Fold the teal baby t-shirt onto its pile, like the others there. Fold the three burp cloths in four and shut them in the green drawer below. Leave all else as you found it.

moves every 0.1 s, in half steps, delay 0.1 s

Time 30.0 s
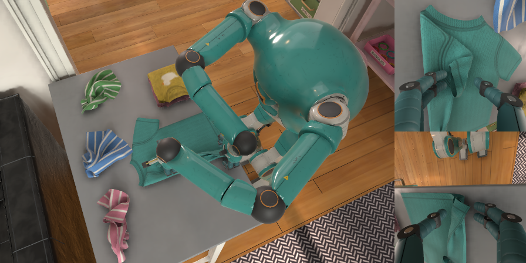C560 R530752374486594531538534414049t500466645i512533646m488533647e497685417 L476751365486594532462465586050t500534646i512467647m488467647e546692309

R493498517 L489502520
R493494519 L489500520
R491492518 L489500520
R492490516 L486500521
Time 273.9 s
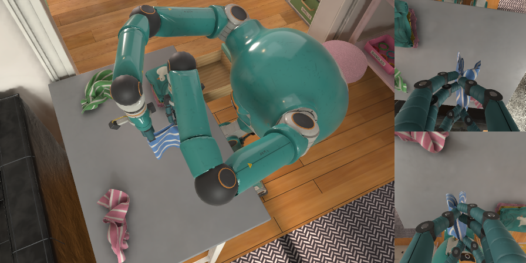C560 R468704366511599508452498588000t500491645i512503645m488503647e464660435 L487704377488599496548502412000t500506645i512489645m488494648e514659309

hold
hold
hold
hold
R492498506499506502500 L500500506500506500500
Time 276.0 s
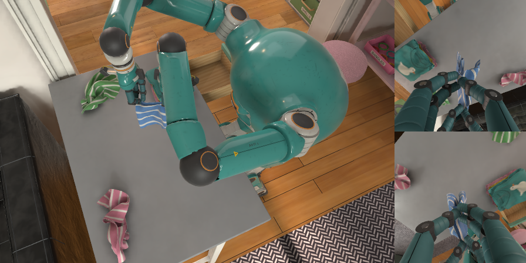C560 R458698396512599498518499598000t500492645i512503645m488503647e458657469 L479698391488599503482501402000t500505645i512489645m488494648e504661322

R494494523500516500500 L493496513500514500500
hold
L498500501
R498498501500502500500
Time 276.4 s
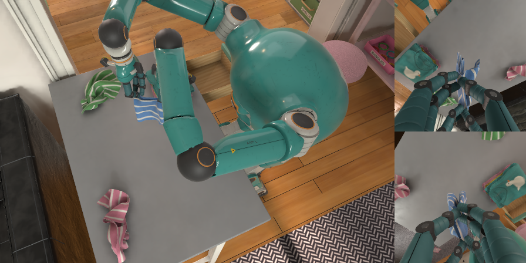C560 R457697399512599497526499597000t500492645i512503645m488502647e459657473 L478697394488599504474501403000t500505645i512489645m488494648e503661323

hold
hold
R500500500 B499500495
B497501485
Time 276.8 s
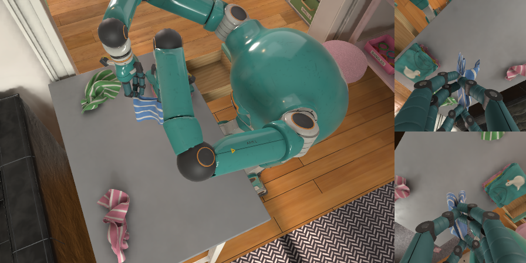C560 R457697400512599497527499596000t500492645i512503645m488502647e459657473 L478697394488599504474501404000t500505645i512489645m488494648e503661324

L502500501 B494501474
B492501464
B490501454
B489502445
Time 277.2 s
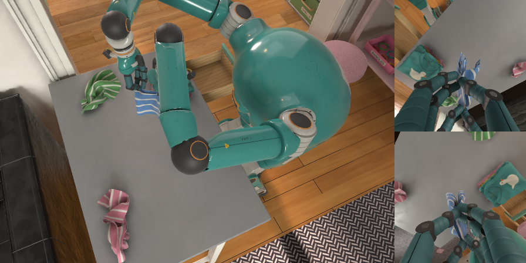C560 R458697410512599496535499594000t500492645i512503645m488502647e468657486 L479697403489599505466500406000t500505645i512489645m488494648e497661332

B487503438
B485503432
B484503426
B484503422
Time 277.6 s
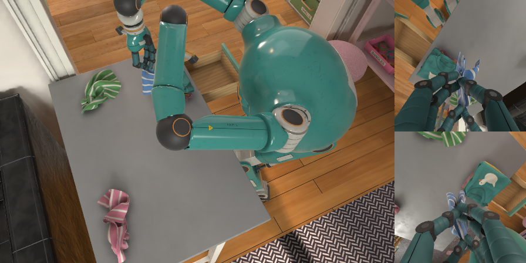C560 R466697437511599493555500584000t500492645i512503645m488502647e490657507 L484697425490599507446500416000t500505645i512490645m488494648e487661351

B484503421
B483504419
B483504420
B484503422
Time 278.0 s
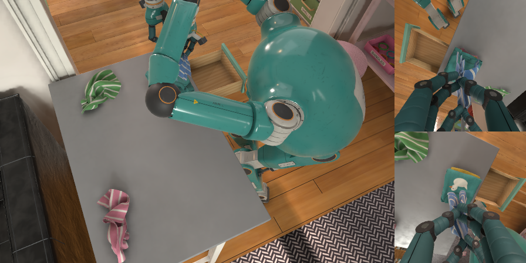C560 R478697461509599491571500570000t500492645i512503645m488502647e520657526 L493697446492599509430500429000t500505645i512490645m488494648e480661375

B485503426
B486503431
B487503437
B488502443
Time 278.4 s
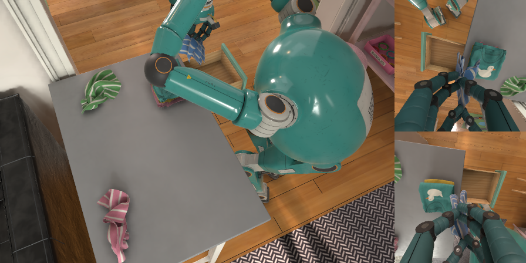C560 R496697482507599489585500553000t500492645i512503645m488502647e550657536 L507697464494599510416500446000t500505645i512490645m488494648e479661397

B490501452
B492501462
B494501472
B496501482
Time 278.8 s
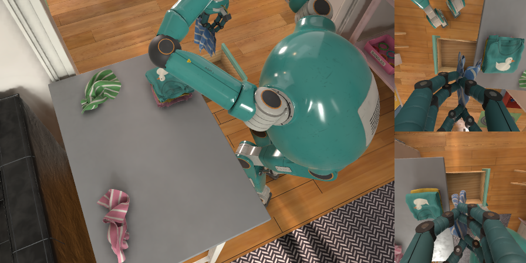C560 R509697494506599489591500541000t500492645i512503645m488502647e567657540 L518697474495599511409500457000t500505645i512490645m488494648e481661410

hold
hold
hold
R500500500 B500500499
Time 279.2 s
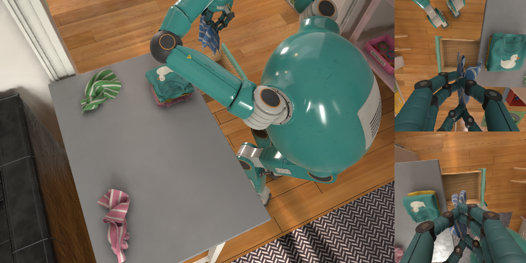C560 R511697495505599489592500540000t500492645i512503645m488502647e569657540 L520697475495599511409500459000t500505645i512490645m488494648e481661411

hold
hold
hold
hold
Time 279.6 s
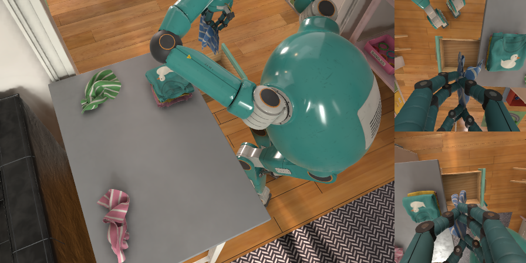C560 R511697495505599489592499539000t500492645i512503645m488502647e569657540 L520697475495599511409500460000t500505645i512490645m488494648e481661411

L500500500
hold
hold
hold
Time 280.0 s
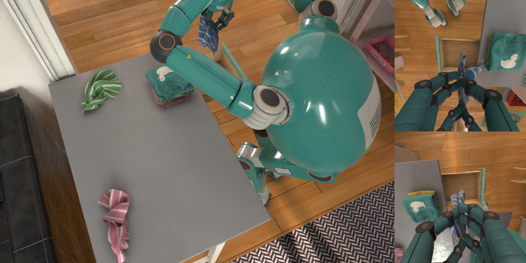C560 R511697495505599489592499539000t500492645i512503645m488502647e569657540 L520697475495599511409500460000t500505645i512490645m488494648e481661411

hold
hold
hold
hold
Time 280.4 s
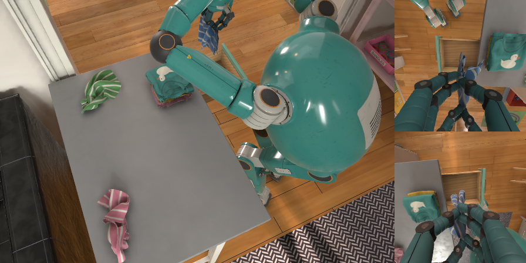C560 R511697495505599489592499539000t500492645i512503645m488502647e569657540 L520697475495599511409500460000t500505645i512490645m488494648e481661411

hold
hold
hold
hold
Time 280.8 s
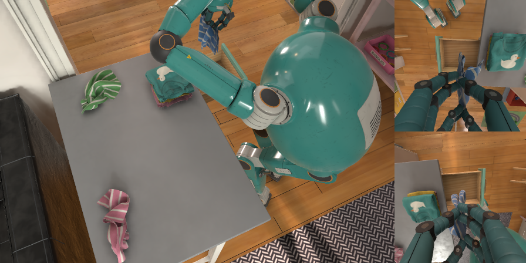C560 R511697495505599489592499539000t500492645i512503645m488502647e569657540 L520697475495599511409500460000t500505645i512490645m488494648e481661411

hold
R500514500499500502500e501516504 L501514498499500502500e502500499
R500532500499500504500e505524512 L502532499499500504500e502494492
R500554500496498507500e509528519 L503552497496500507500e500506500
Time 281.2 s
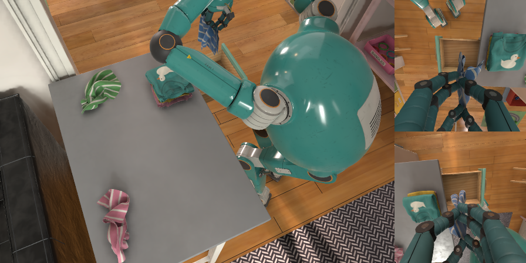C560 R511699495505599488592500540000t500492645i512503645m488502647e570660541 L520700475495599511409499460000t500505645i512490645m488494648e481661411

R498566499496498509500 L502566494496500509500e498514508
R500582500496498509500 L502584494496500509500
R498586499495500511500 L501586496495500511500
R496588499494500513500 L499588496494500513500
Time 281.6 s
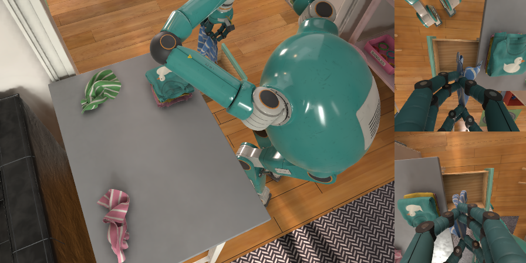C560 R511714494499599485591507541000t500492645i512503645m488502647e573667546 L520714474488599508409492460000t500505645i512490645m488494648e481666413

R496590499494500515500 L499588496494500515500
R494588500493500517500 L497588497494500515500
R492586500493500517500e522538520 L495586497492500514500
R488586497492500516500 L489586493492500514500
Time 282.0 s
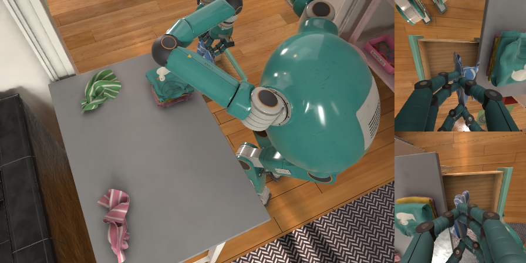C560 R510733494488597481590519540000t500492645i512503645m488502647e576676550 L519733474477597503410480460000t500505645i512490645m488494648e481674419

R485582494492500516500e510526509 L486584490494500515500e505534520
R479576492494500515500e498544506 L480576489494500513500e505530514
R475564491496500514500e493548502 L476566488495500511500
R479550492496502509500 L480548491496500509500
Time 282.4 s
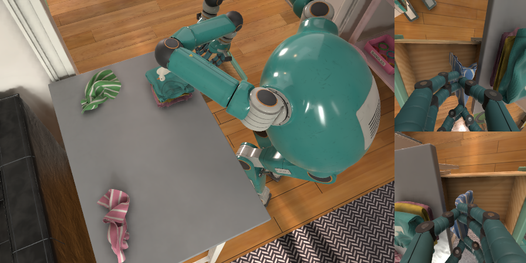C560 R506750492478595476587530539000t500492645i512503645m488502647e576685551 L515750472467595499413469461000t500505645i512490645m488494648e482681422

R485530496 L487532493498500506500
R496522501 L499522498
R505520503 L508518502
R514524508 L517524507501500498500
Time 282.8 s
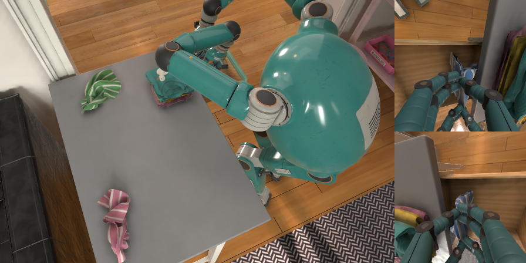C560 R504756491475593475586533538000t500492645i512503645m488502647e576689551 L513756471464593498414466462000t500505645i512490645m488494648e482684423

R522530512 L523532508
R525536515503500497500 L527538509501500496500
R527538515503500495500 L528538512502500494500
R529536516503500495500 L530536512502500494500
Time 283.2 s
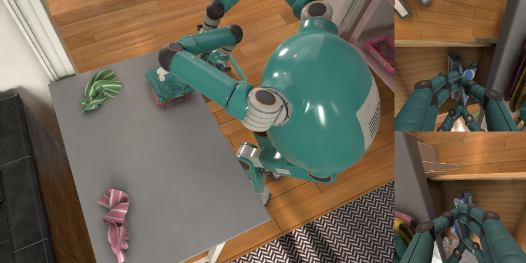C560 R509764493477594476586531539000t500492645i512503645m488502647e579691553 L518764473466594498413468461000t500505645i512490645m488494648e484690427

R531536516504500493500 L532534513504500493500
R531536516504502493500 L532536513504500493500
R529536516504502493500 L532536513504500491500e510540509
R529536516504500491500 L532538513503500490500e509544506
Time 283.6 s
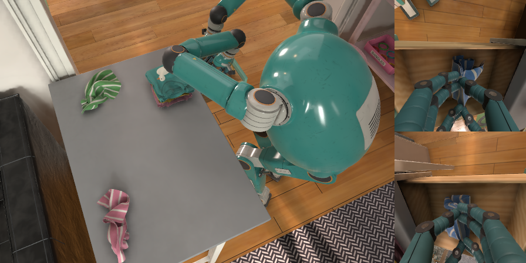C560 R515771496480596478588527539000t500492645i512503645m488502647e582694554 L524770476470595500412473461000t500505645i512490645m488494648e487696430

R527536515505500489500 L530536510503500490500
R525534515504500491500 L528534510504500491500
R522530512504500493500e502504501 L525530509504498491500
R516522510503502495500 L517524507
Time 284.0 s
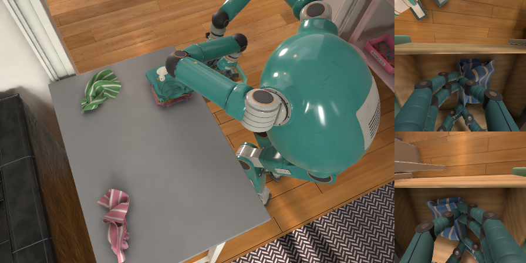C560 R521778498487597481589520541000t500492645i512503645m488502647e583696554 L530778478477597503411480460000t500505645i512490645m488494648e489703431

R508514508501502496500 L512516503501500496500
R505508505
R501502502501500498500 L502504499501500498500
L502502499
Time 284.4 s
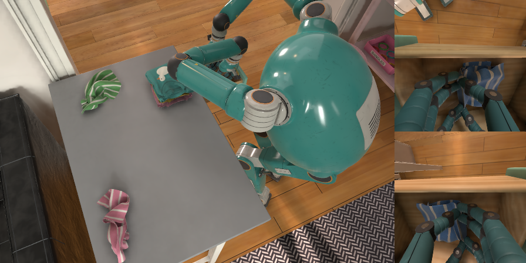C560 R523781499489598481590518540000t500492645i512503645m488502647e583697554 L532781479479598504410482460000t500505645i512490645m488494648e489705431

R499500504
R501500504
R505502505503500497500 L506500502501500496500
R509504506503500495500 L512502503502500492500
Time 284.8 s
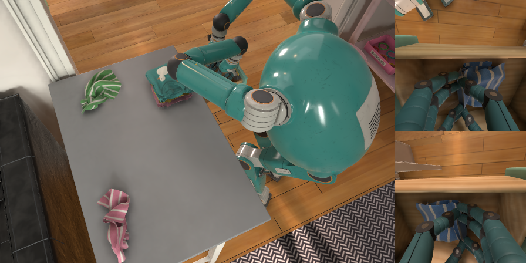C560 R523781500490598482590517541000t500492645i512503645m488502647e583696554 L532781479480598505410483460000t500505645i512490645m488494648e489705431

R512504509504502491500 L514506504504500491500
R514506510507502487500 L515508504505500489500
R509506506507500489500 L512506503505500489500
R503504505504500493500 L508504502502500492500
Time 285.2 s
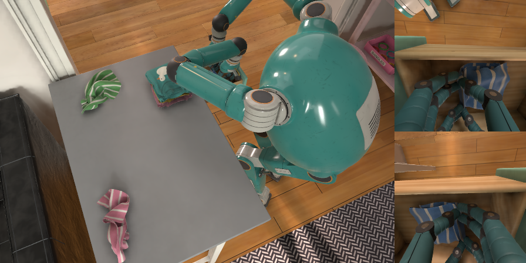C560 R526782501498599486591508541000t500492645i512503645m488502647e581697553 L535782481487599508409492459000t500505645i512490645m488494648e488707429

R501502504 L504502501501500496500
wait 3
Rt500521488i500486492m500483490 Lt500479487i500513494m500519489
Rt500508494i500498497m500496495 Lt500493495i500504498m500507495
R498496501501500498500t500494499i500511500m500511499 L502498499501500498500t500509499i500495500m500492498
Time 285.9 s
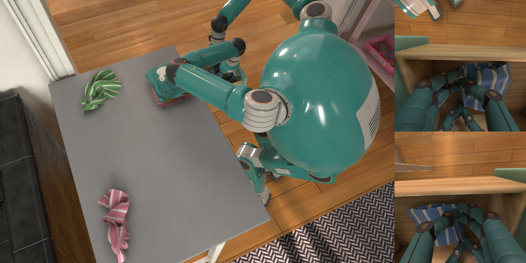C560 R526783501499599486591507541000t500492645i512503645m488502647e580697553 L535782481488599509409493459000t500505645i512490645m488494648e488708428

Rt500488501i500516502m500516500 Lt500515501i500491502m500488500
R498496501t500487502i500516502m500517501 L502496501501500498500t500516501i500489502m500486500
R500496500501500498500t500492501i500509501m500510500 L502496501501500498500t500509501i500489502m500492500
Rt500498500i500503500m500503500 L502496501501500498500t500502500i500492501m500494500
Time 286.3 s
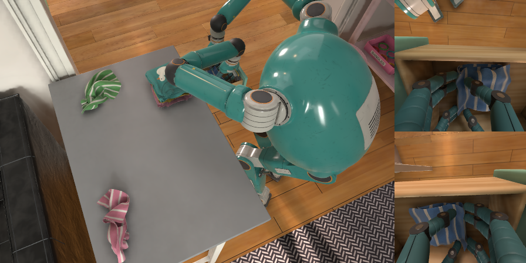C560 R526782501500599486591506541020t500481645i512518646m488518646e580696553 L535782480489599509409494459019t500520645i512483646m488484646e487708427

R500496500 L504494501501500498500i500494501m500495501
R500486500503500497500 L503484503501500496500m500495501
R500472500503500495500 L503468503504500493500
R499454498504500493500 L503450503504500493500m500498500
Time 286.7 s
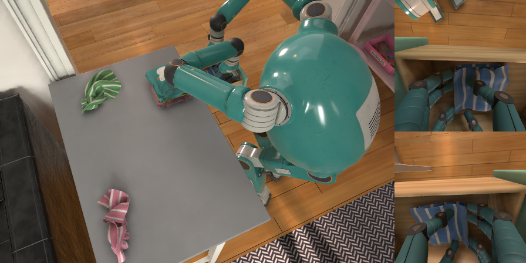C560 R526780501502599488591504541022t500480645i512520646m488519646e579695553 L535780480492599509409496459024t500520645i512479647m488479647e486707426

R498438499 L498436499i500501499m500502500
R496426499501500496500e497456497 L494426498501500498500i500504499
R495422497 L494422498
R491422496 L490422497e488448491
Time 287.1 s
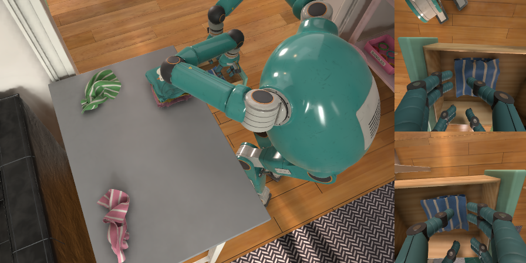C560 R525764501505599489591500541022t500480645i512520646m488519646e578686552 L534764480495599511409500459023t500520645i512480647m488480647e483698424

R489424495 L489424495e489448489
R489430495 L487430494e492454490
R489438495 L488438497
R488452497 L490454497
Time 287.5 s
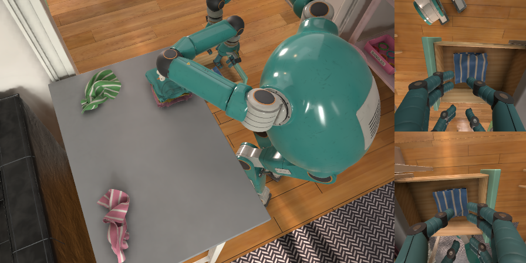C560 R523750500505599489591500541022t500480645i512520646m488519646e578679551 L532750479495599511409500459022t500520645i512481646m488481647e481688422

R492472498 L495472497
R496488499 L496486499
R498496499
hold
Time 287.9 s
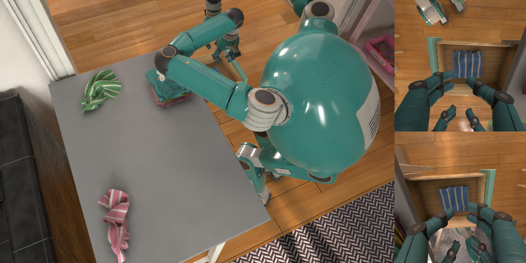C560 R522745500505599489591500541022t500480645i512520646m488519646e578678551 L531745479495599511409500459022t500520645i512481646m488481647e481686421

hold
hold
R495488503500502500500t500496500i500503500m500504500 L491484502500504500500t500503500i500497500m500497500
R487476509 L478464505500512500500
R476458514500504500500 L461442508500520500500i500498500m500498500
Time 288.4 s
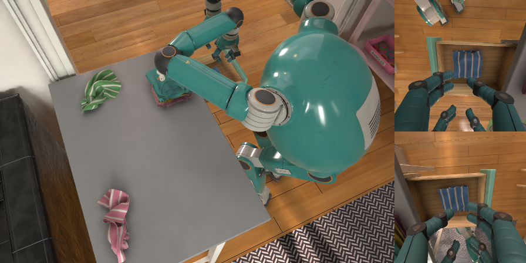C560 R521743500505599489591500541026t500478645i512521646m488521646e578677551 L530742479495599511408500461025t500522645i512479646m488479647e480684420

R468448518500504500500 L447430511500526500500
R461444523500504500500 L439434511500530500500
R458450526500504500500 L437452510498532499500
R455460529502504501500 L437472512498532499500
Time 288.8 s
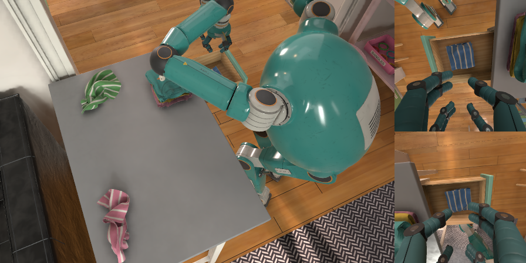C560 R514732504505599488593500538029t500476645i512523647m488523646e575673549 L519729481497599512402500480028t500523645i512478646m488478647e478679414

R453472529502504501500 L436486514496534501500
R449482530504504501500 L434494514496534501500e496496491
R448488532506504502500e470492480 L434494514496534501500
R446492533508502502500e467492477 L432494513496534501500
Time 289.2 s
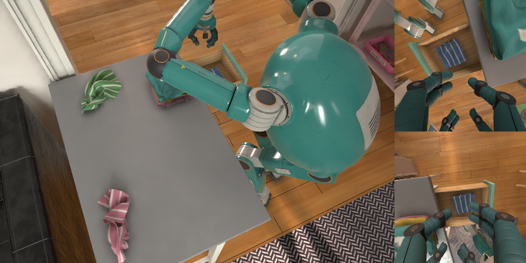C560 R504727511504599490594500535030t500476645i512523647m488523646e569672545 L505726484500600509400500505028t500523645i512478646m488478647e476679411

R444492533508502502500e463494474 L434496514496534501500
R443494535506502502500 L436498514495534503500
R441496536508504502500 L434498514495536503500
R438498537508504502500 L434496514496536501500
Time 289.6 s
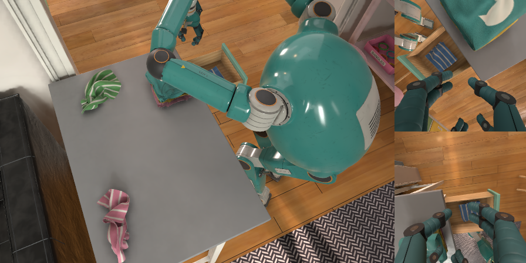C560 R491725518503600494594499534030t500476645i512523647m488523646e560672539 L491725486502600504405500530028t500523645i512478646m488478647e477679412

R436496537508502502500 L435498512496534501500
R438496537508502502500 L439498513495532503500
R444498533506502502500 L446498510495528503500
R458498524504502501500 L461500508498520501500
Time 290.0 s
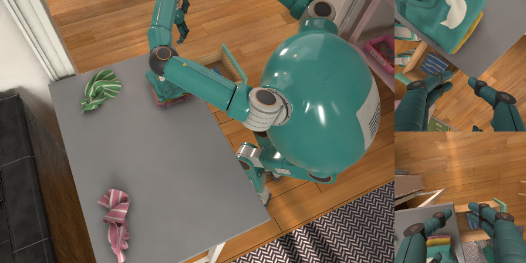C560 R478724526502600499595498532030t500476645i512523647m488523646e549673528 L477724489502600500415502552028t500523645i512478646m488478647e479679417

R473498516504502501500 L474502504499512502500
R487500509 L489500503499506502500
hold
hold
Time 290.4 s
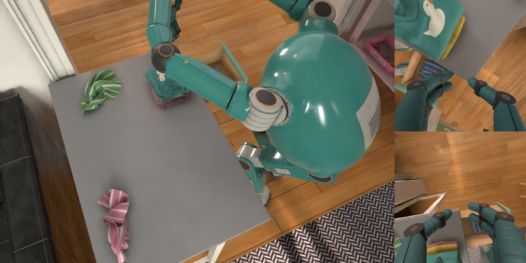C560 R473724529502600500595498531030t500476645i512523647m488523646e546674524 L472724490502600499419502559028t500523645i512478646m488478647e480679418

R500500500
B500500501
B505503509
B513507525
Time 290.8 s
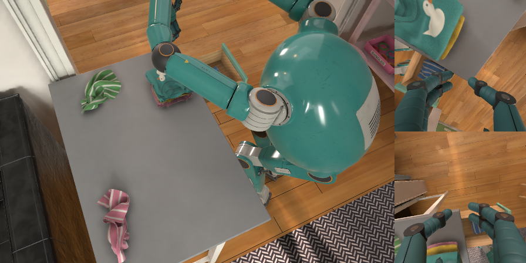C560 R473724529502600500595498531030t500476645i512523647m488523646e544674523 L472724489501600499419502559028t500523645i512478646m488478647e479679417

B522512542
B529516555
B533518564
B535520568
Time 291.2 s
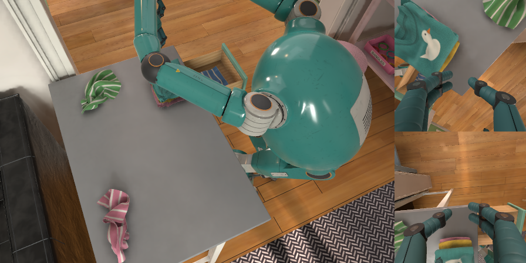C560 R443724507502600501589498546030t500476645i512523647m488523646e515674513 L448724468501600499411502545028t500523645i512478646m488478647e467679398

B534519566
B531517560
B524514548
B516509533
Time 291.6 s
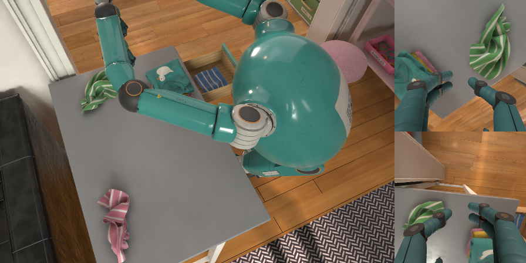C560 R415725480502600501580498559030t500476645i512523647m488523646e484674496 L427725442502600500405502530028t500523645i512478646m488478647e457679374

B508504515
hold
hold
hold
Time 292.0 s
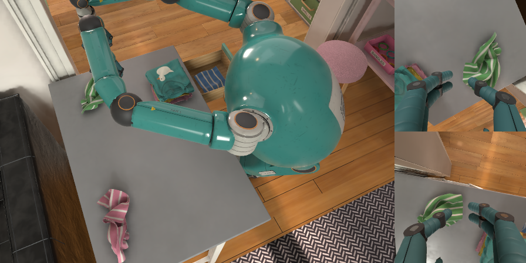C560 R410724472502600501578498563030t500476645i512523647m488523646e480674493 L423724435502600500403502526028t500523645i512478646m488478647e456679371

hold
hold
hold
hold
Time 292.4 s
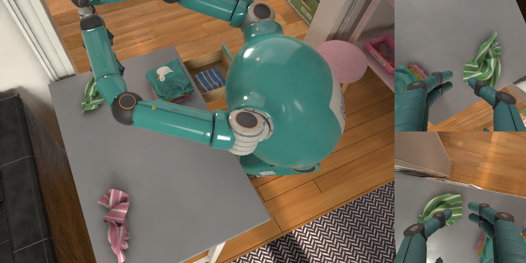C560 R410724472502600501578498563030t500476645i512523647m488523646e480674493 L423724435502600499403502526028t500523645i512478646m488478647e456679371

L500500500500494500500
L499502502500486500500
L497506503500476500500
L497508505500470500500
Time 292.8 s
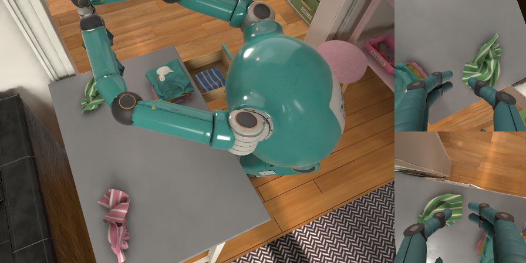C560 R410724472502600501578498563030t500476645i512523647m488523646e480674493 L423725435502600500401502514028t500523645i512478646m488478647e456680371

L497510505499464502500
L495510505499462502500
L495514505500462500500
L494516507500462500500
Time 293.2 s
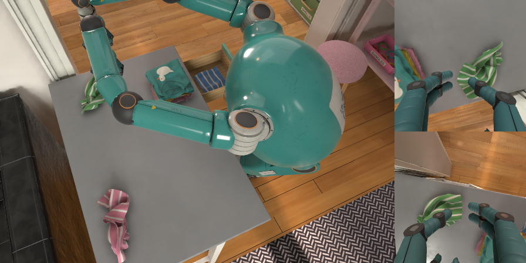C560 R410724472502600501578498563030t500476645i512523647m488523646e480674493 L422727436501600500401501489028t500523645i512478646m488478647e456681372

L496516507499462502500
L496516507499462502500
L496518507500462500500e500502506
L494520507500462500500
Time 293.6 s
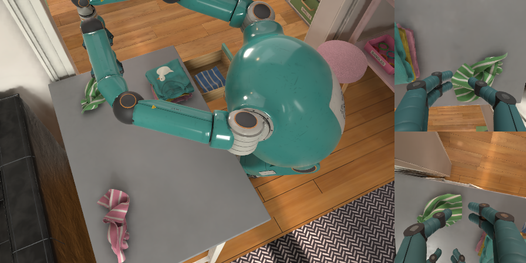C560 R410725472502600501578498563030t500476645i512523647m488523646e480674493 L421732438501600500409501458028t500523645i512478646m488478647e456683374

L494520507501462502500
L494520507501462502500
L497524505500462500500
L496528507501464498500
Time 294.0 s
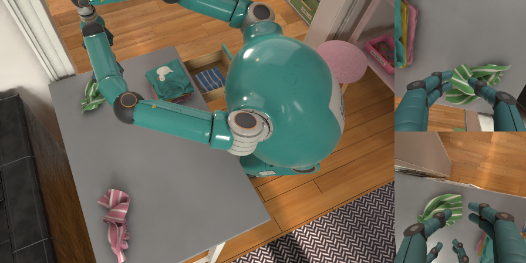C560 R410724472502600501578498563030t500476645i512523647m488523646e479674493 L420735439500600500422500437028t500523645i512478646m488478647e456685375

L494532509501462498500
L492532506502462501500
L494534507502462501500
L494536509500464500500
